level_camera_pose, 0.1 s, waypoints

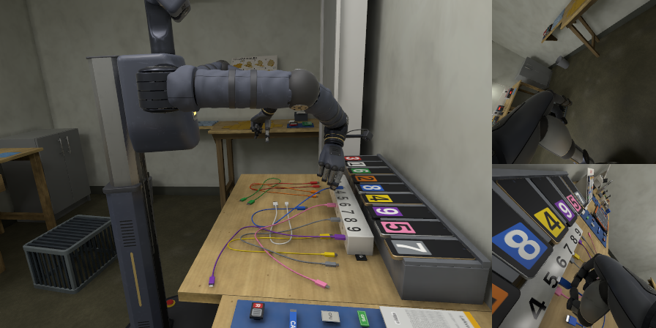R 244 352 898, -20 98 4, -15 1 -99, 0, tips 17 38 107, 19 52 109, 7 45 63, -10 43 56, -22 42 51. L 56 289 1430, -17 98 -8, 43 0 -90, 71, tips 15 12 123, 15 -104 124, 6 -43 74, -10 -40 67, -21 -39 60. Base. Camera 432, -1 28 96, 100 5 0
R561588474480598504485501401000t500500500i500500500m500500500r500500500l500500500 L514572607483598492543500410071t500500500i500500500m500500500r500500500l500500500 B500500500

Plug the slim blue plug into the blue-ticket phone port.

R564589474481598504485501401000t502515491i503487490l500500501 L514572608483598492543500410072i500498500m500499501r500500501
